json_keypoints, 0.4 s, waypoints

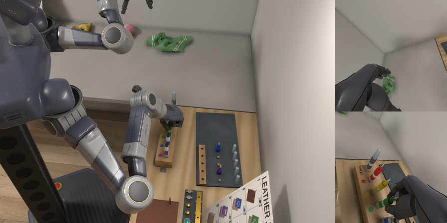R 437 -164 111, 0 0 -100, 99 16 0, 3, tips 12 34 125, 19 60 126, 7 45 70, -10 41 62, -22 41 56. L 478 262 381, 0 0 -100, -100 0 0, 96, tips 15 12 123, 21 -106 124, 4 -106 125, -13 -107 122, -28 -104 102. Base. Camera 97 -908 1041, 28 63 -72, 91 -40 0
{"right": {"points": [437.0, -164.3, 231.0, 425.3, -165.7, 111.0, 448.2, -162.1, 111.0], "thumb": [12.0, 34.4, 125.1], "index": [18.6, 60.3, 125.6], "middle": [6.9, 44.8, 69.8], "ring": [-9.5, 41.3, 62.0], "little": [-21.6, 40.6, 56.0]}, "left": {"points": [477.8, 262.3, 501.4, 419.7, 262.4, 381.5, 535.7, 262.3, 381.4], "thumb": [15.1, 12.0, 123.1], "index": [21.1, -105.7, 124.2], "middle": [4.0, -106.2, 125.3], "ring": [-12.5, -106.9, 121.5], "little": [-28.1, -104.4, 102.2]}, "base": [0.0, 0.0, 0.000]}

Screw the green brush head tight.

{"right": {"points": [436.8, -164.1, 231.1, 424.6, -165.6, 111.1, 448.6, -161.8, 111.1], "thumb": [16.2, 31.6, 124.2], "index": [14.8, 64.2, 124.6], "middle": [6.9, 44.7, 68.9], "ring": [-9.6, 41.3, 61.6], "little": [-21.2, 40.7, 55.6]}, "left": {"points": [477.7, 262.2, 501.5, 419.6, 262.3, 381.6, 535.6, 262.3, 381.4]}, "base": [0.1, 0.0, 0.000]}
